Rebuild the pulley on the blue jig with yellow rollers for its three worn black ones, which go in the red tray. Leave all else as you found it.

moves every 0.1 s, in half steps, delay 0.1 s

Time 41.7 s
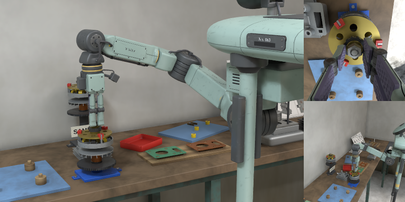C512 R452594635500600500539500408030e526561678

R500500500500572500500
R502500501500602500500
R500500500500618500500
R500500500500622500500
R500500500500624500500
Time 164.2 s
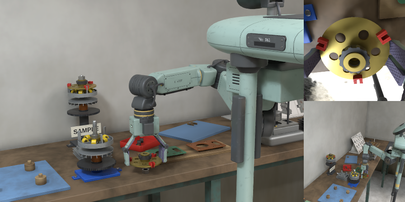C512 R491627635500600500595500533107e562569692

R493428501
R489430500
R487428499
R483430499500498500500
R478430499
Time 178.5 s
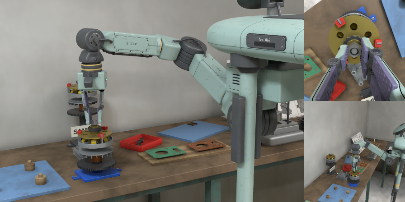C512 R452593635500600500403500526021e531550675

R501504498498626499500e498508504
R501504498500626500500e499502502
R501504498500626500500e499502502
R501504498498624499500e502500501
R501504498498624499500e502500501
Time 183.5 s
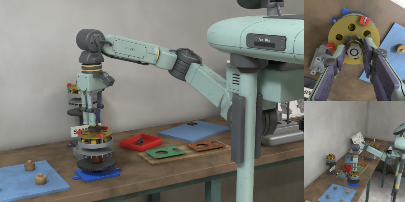C512 R453594634500600500452500412030e527559678

R500500500500448500480
R500500500500474500500
hold
hold
hold
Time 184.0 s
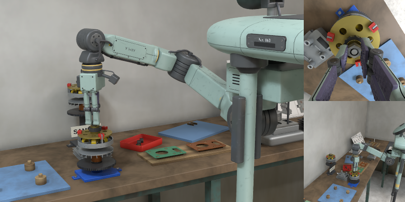C512 R452594634500600500474500403022e526561678

hold
R500500500500506500500
R500500500500536500500
R500500500500572500500
R500500500500602500500
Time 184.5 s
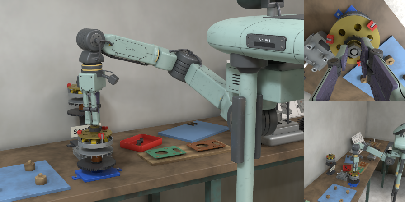C512 R452594634500600500452500412021e527560678

R500500500500618500500
R500500500500624500500
R500500500500626500500e516456488
R500500500500626500500e510476493
R500500500498624499500e504486495
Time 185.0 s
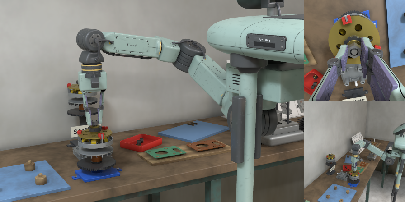C512 R452594634500600501400500499021e531551676

R500500500498626499500e499502502
R500500500500624500500e502498501
R500500500500626500500e499504502
R500500500500624500500e503496499
R501500498498624499500e500502500
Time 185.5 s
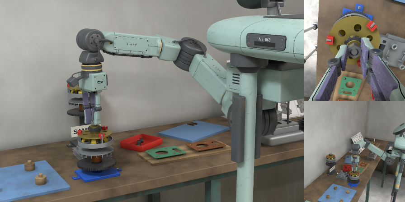C512 R452594634500600500454500589021e531551676

R501500498498626499500e503496499
R501500498498624499500e499504502
R501500498498626499500e502498501
R501500498498626499500e498508504
R501500498498624499500e499504502
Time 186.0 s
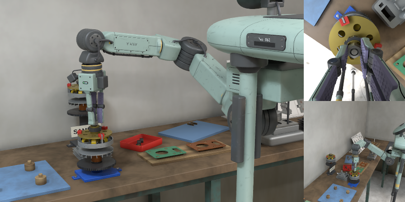C512 R452594635500600500559500581021e531550676

R501500498498624499500e499506502
R501500498498624499500e502500501
R501500498498624499500e501502503
R501500498498624499500
R501500498500618500500e503494497
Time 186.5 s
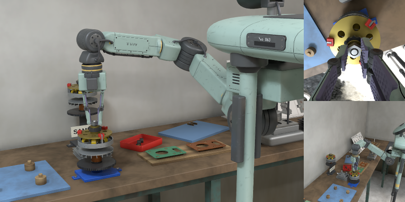C512 R452594635500600500599500485021e531550675

R501500498500606500500e502502501
R499500497497580501500
R499500497499554502500
R499500497500526500500
hold
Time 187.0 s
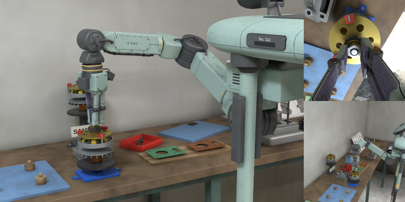C512 R452594635500600500571500430021e532548675

hold
R500500500500498500510
R500500500500498500509
hold
R500500500
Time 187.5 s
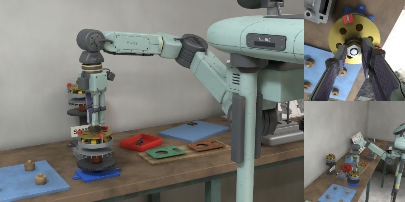C512 R452594634500600501571501430031e532548675

R500500500500494500500
R500500500500464500500
R500500500500428500500
R500500500500398500500
R500500500500384500500e484544512
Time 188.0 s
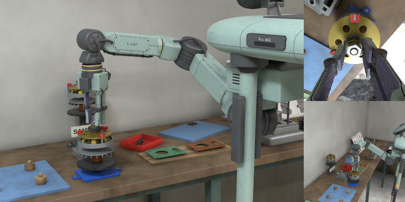C512 R452594634500600500594500466030e531552676

R500500500500376500500
R500502500500376500500
R500500500500376500500e489522504
R500500500500376500500e496504500
R498500499500374500500
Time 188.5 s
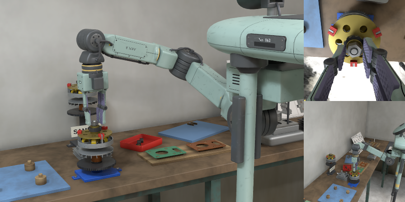C512 R452594634500600500574500568030e527559678

R500500500500374500500e500498500
R500502500500374500500
R500500500499374502500e504492500
R500500500499374502500
R500498500502374501500e503494499
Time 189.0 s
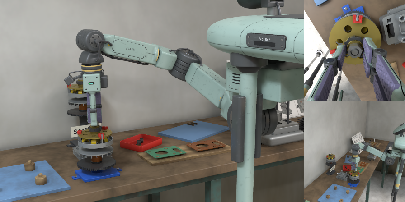C512 R452594634500600499473501596030e527559678

R500500500500374500500e499498497
R500500500500374500500e499498497
R500500500500372500500e500500500
R500500500500372500500
R500500500500374500500e503494499
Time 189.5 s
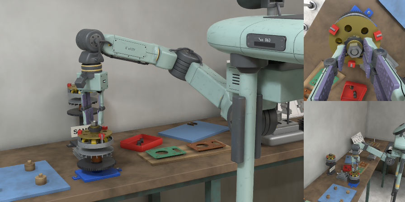C512 R452594634501600500402500519030e527560678

R500502500500376500500
R500498500502376501500e505488498
R500500500500376500500e502498501
R500500500500384500500e502500501
R500502500500394500500e504500502
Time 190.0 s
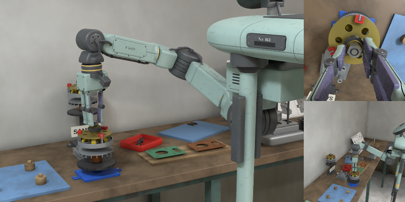C512 R452594634500600500437501422030e527559678

R500500500500420500500
R500498500500446500480
R500500500500474500500
hold
hold
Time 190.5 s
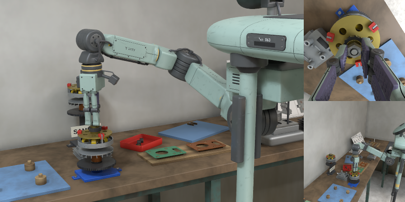C512 R452594634500600501475501403022e527560678

hold
hold
R500500500500506500500
R500500500500536500500
R500500500500572500500
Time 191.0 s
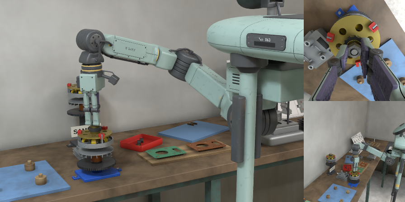C512 R452594634500600500466500406021e527559678

R500500500500602500500e517462492
R500500500500616500500
R500500500500622500500
R500500500500624500500e509480495
R500500500500624500500e503490497
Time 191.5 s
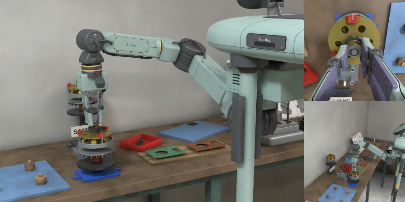C512 R452594634500600500403500478021e531551676

R500500500500626500500e500500500
R501500498500624500500e503498499
R501500498498626499500e498508504
R501500498498624499500e502498501
R501500498500626500500e499504502
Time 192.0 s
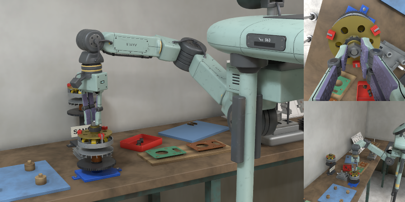C512 R452594635500600500436500577021e531551676

R501500498500626500500e503496499
R501500498498622499500e499506502
R501500498498624499500e503496499
R501500498498624499500e499504502
R501500498498626499500e502500501
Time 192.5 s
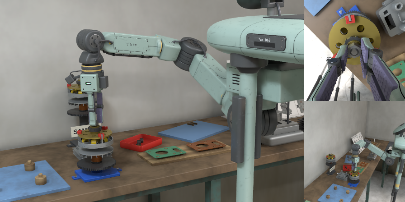C512 R452594635500600500540500592021e531550676

R501500498498624499500e498508504
R501500498498624499500e502500501
R501500498498624499500e501504503
R501500498500624500500e503496499
R501500498500622500500e499504502
